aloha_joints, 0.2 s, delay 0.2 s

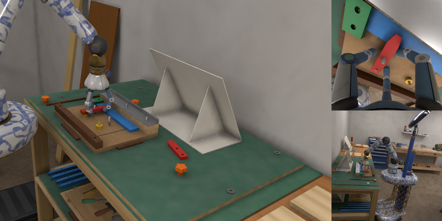R joints -32 32 -49 120 40 45 48, 444 -38 56, 0 6 -100, 0 -100 -6, 52, tips 0 -35 147, 28 17 146, -30 17 147. Torso joints 532. Base. Camera -131 -1149 593, 59 70 -39, 78 -62 8
[-0.567, 0.565, -0.849, 2.099, 0.691, 0.790, 0.838, 0.37, 0.000, -0.035, 0.147, 0.028, 0.017, 0.146, -0.030, 0.017, 0.147, 0.532, 0.000, 0.000, 0.000]

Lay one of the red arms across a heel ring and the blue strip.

[-0.605, 0.515, -0.902, 2.074, 0.621, 0.851, 0.891, 0.40, 0.000, -0.035, 0.147, 0.035, 0.018, 0.147, -0.030, 0.017, 0.147, 0.532, 0.000, 0.000, 0.000]
